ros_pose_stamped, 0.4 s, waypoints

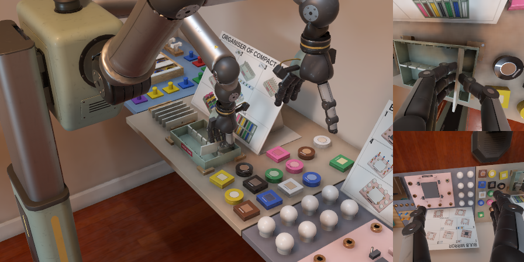R 390 -502 425, 0 0 -100, 0 100 0, 126, tips 0 -75 145, 23 74 147, 0 74 147, -23 74 147. L 458 -64 69, 7 26 -96, 2 -97 -26, 0, tips 0 7 142, 23 -9 147, 0 -9 147, -23 -8 147. Base. Camera -323 -1212 1020, 43 72 -55, 85 -53 -3
right_pose: {position: {x: 0.3898, y: -0.5022, z: 0.4247}, orientation: {x: 0.000, y: -1.000, z: -0.001, w: 0.001}}
right_gripper: {position: 0.1261}
right_thumb: {thumb_x: 0.0000, thumb_y: -0.0753, thumb_z: 0.1451}
right_index: {index_x: 0.0230, index_y: 0.0737, index_z: 0.1467}
right_middle: {middle_x: 0.0000, middle_y: 0.0737, middle_z: 0.1467}
right_ring: {ring_x: -0.0230, ring_y: 0.0737, ring_z: 0.1467}
left_pose: {position: {x: 0.4577, y: -0.0639, z: 0.0686}, orientation: {x: -0.991, y: -0.003, z: -0.037, w: 0.130}}
left_gripper: {position: 0.0000}
left_thumb: {thumb_x: 0.0000, thumb_y: 0.0072, thumb_z: 0.1424}
left_index: {index_x: 0.0230, index_y: -0.0092, index_z: 0.1468}
left_middle: {middle_x: 0.0000, middle_y: -0.0088, middle_z: 0.1467}
left_ring: {ring_x: -0.0230, ring_y: -0.0084, ring_z: 0.1468}
base: {forward: 0.0000, left: 0.0000, turn_left: 0.000}

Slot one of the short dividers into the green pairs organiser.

right_pose: {position: {x: 0.3898, y: -0.5021, z: 0.4248}, orientation: {x: 0.000, y: -1.000, z: -0.001, w: 0.001}}
right_index: {index_x: 0.0230, index_y: 0.0736, index_z: 0.1468}
right_middle: {middle_x: 0.0000, middle_y: 0.0736, middle_z: 0.1468}
right_ring: {ring_x: -0.0230, ring_y: 0.0736, ring_z: 0.1468}
left_pose: {position: {x: 0.4606, y: -0.0630, z: 0.0683}, orientation: {x: -0.991, y: -0.003, z: -0.037, w: 0.130}}
left_thumb: {thumb_x: 0.0000, thumb_y: -0.0136, thumb_z: 0.1310}
left_index: {index_x: 0.0230, index_y: 0.0066, index_z: 0.1391}
left_middle: {middle_x: 0.0000, middle_y: 0.0070, middle_z: 0.1390}
left_ring: {ring_x: -0.0230, ring_y: 0.0075, ring_z: 0.1390}
base: {forward: 0.0000, left: -0.0002, turn_left: 0.000}
